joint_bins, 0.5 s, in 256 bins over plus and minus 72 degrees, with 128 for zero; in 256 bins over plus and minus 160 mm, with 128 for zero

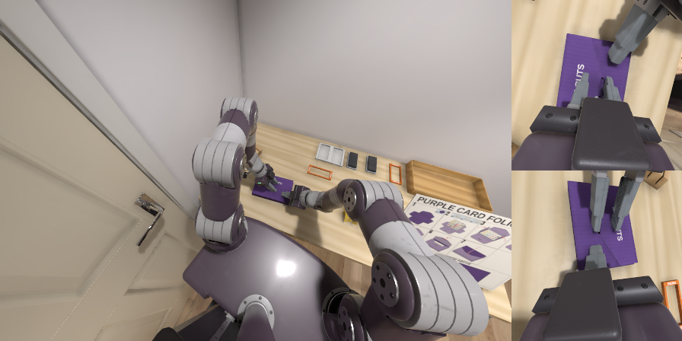R joints -28 26 71 67 -70 -38 -12, 368 122 819, 9 70 -71, 89 27 38, 0. L joints 23 29 53 93 -101 -35 6, 377 188 821, 18 -53 -83, -96 -29 -3, 30. Torso joints 722. Base. Camera -2 40 1584, 44 30 -84, 56 -83 0

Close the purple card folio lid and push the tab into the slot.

128 128 128 128 128 128 128 0 128 128 128 128 128 128 128 81 128 128 128 128
